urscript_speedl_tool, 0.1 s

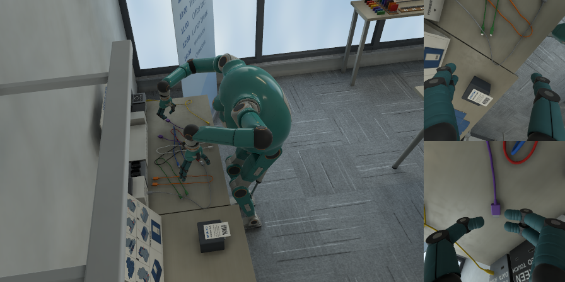R -352 1515 1848, -3 100 7, -70 3 -72, 31, tips 0 -25 130, 12 23 131, -12 23 131. L -141 1317 1200, -1 100 -1, 79 1 61, 126, tips 0 75 145, 12 -74 147, -12 -74 147. Base. Camera 2312, -3 69 73, 100 5 0

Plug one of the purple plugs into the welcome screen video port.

speedl(in_tool([0.043, 0.012, 0.159, 0.00, 0.00, 0.00]), a=5) # right
rq_move(192) # right
set_thumb([0.000, 0.000, 0.000]) # right
set_index([0.000, 0.000, 0.000]) # right
set_middle([0.000, 0.000, 0.000]) # right
speedl(in_tool([0.000, 0.000, 0.000, 0.00, 0.00, 0.00]), a=5) # left
rq_move(0) # left
set_thumb([0.000, 0.000, 0.000]) # left
set_index([0.000, 0.000, 0.000]) # left
set_middle([0.000, 0.000, 0.000]) # left
set_base([0.000, 0.000, 0.00])
